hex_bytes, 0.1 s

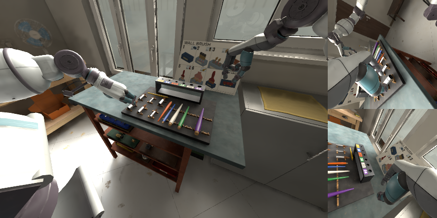R 294 201 460, -1 100 0, -34 0 94, 13, tips 22 34 153, 23 81 155, 8 55 93. L -173 323 440, 28 84 46, -90 6 43, 17, tips 21 -31 153, 23 -84 155, 8 -55 93. Camera 387, 0 64 77, 100 0 0

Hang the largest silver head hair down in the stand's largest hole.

800800800800800800E4280080080080080080080080080082B7F983C7F4808807D9D800800800800800800800800800
